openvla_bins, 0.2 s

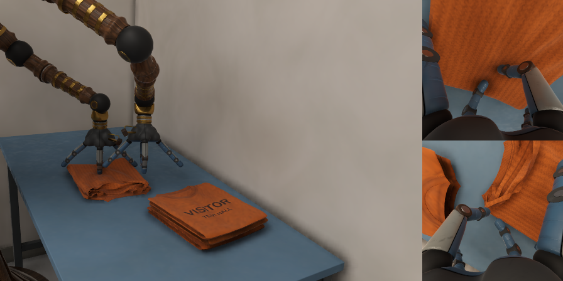R -266 112 1627, -1 100 2, -23 -3 97, 22, tips 0 -21 178, 146 0 158, 0 20 178, -146 0 157. L -473 117 1757, -8 95 30, 21 31 -93, 38, tips 0 29 179, 146 0 157, 0 -29 179, -146 0 157. Base. Camera 1489, 7 -95 -30

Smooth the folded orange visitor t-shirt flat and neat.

113 131 131 133 128 128 29 128 128 128 128 128 128 128 128 128 128 128 128 128 128 128 128 128 128 51 128 128 128 128 128 128 128 128 128 128 128 128 128 128 128
